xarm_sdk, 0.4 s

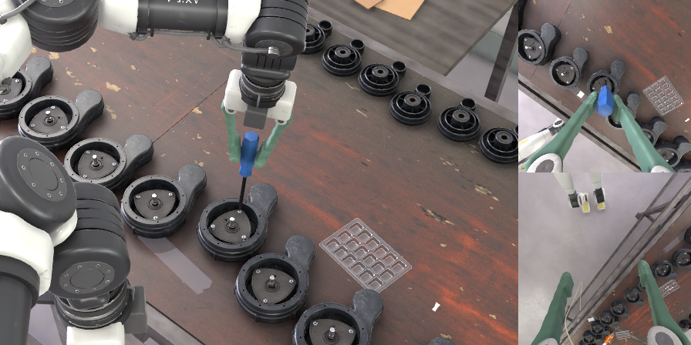R 424 86 405, 0 0 -100, 0 100 0, 124. L 626 561 204, -9 7 -99, 96 -28 -11, 23. Camera 503 -343 1241, 10 64 -77, 99 -12 3
right.set_servo_cartesian([424.4, 86.0, 405.4, 179.9, 0.1, 179.9])
right.set_gripper_position(850)
left.set_servo_cartesian([626.1, 561.2, 203.5, -173.8, -2.2, 73.6])
left.set_gripper_position(159)

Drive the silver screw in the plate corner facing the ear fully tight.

right.set_servo_cartesian([424.5, 85.9, 405.3, 179.9, 0.1, 179.9])
left.set_servo_cartesian([629.9, 558.7, 203.4, -176.9, -6.0, 117.4])
left.set_gripper_position(0)
